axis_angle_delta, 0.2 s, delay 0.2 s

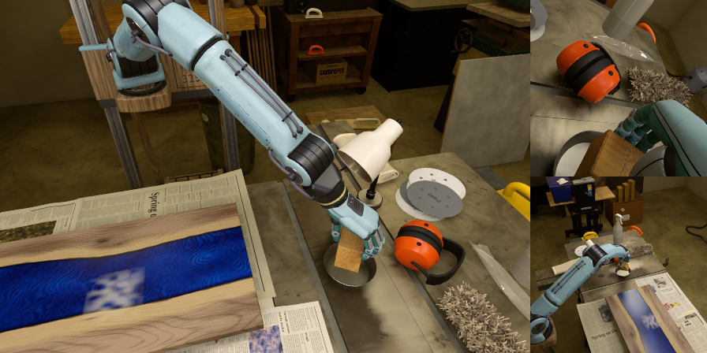R 839 399 102, -1 0 -100, 52 86 -1, 47, tips 15 16 124, 21 78 125, 4 78 125, -13 78 121, -28 74 109. Camera 1227 129 671, -74 15 -66, 21 98 -1

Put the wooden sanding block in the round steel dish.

position: 0.0 0.6 -1.0; rotation: 0.11 -0.07 0.99 1.7; gripper: 3.2; thumb: 0.0 2.1 -0.5; index: 0.0 -1.3 -0.2; middle: 0.0 -0.7 -0.1; ring: 0.0 -0.3 -0.1; little: 0.0 0.0 0.0
